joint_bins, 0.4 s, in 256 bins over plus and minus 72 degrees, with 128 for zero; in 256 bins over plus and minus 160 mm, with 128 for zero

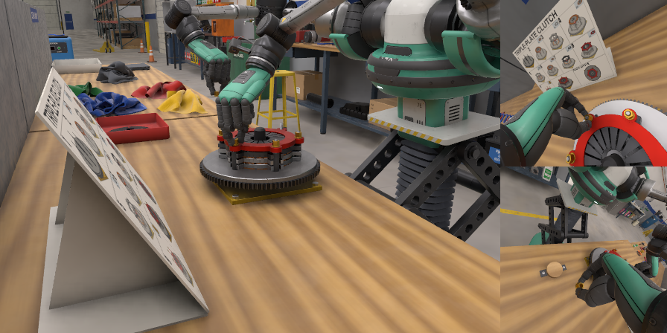R joints 113 61 -105 85 133 -98 -105, 449 -288 161, 0 1 -100, -64 77 0, 2, tips 14 34 124, 17 56 125, 7 45 63, -10 43 56, -22 42 50. L joints 123 21 -118 106 72 -77 110, 518 42 119, -1 0 -100, -92 -40 1, 0, tips 15 -36 124, 16 -58 125, 7 -44 66, -10 -41 58, -22 -40 53. Torso joints 230. Base. Camera 796 820 342, -35 -88 -32, -93 37 -1

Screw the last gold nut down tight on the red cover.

128 128 128 129 128 128 128 0 128 128 128 128 128 128 128 128 128 128 128 128 128 128 128 129 150 125 137 124 171 62 1 128 128 128 128 128 128 128 128 126 128 127 127 128 128 127 127 128 128 128
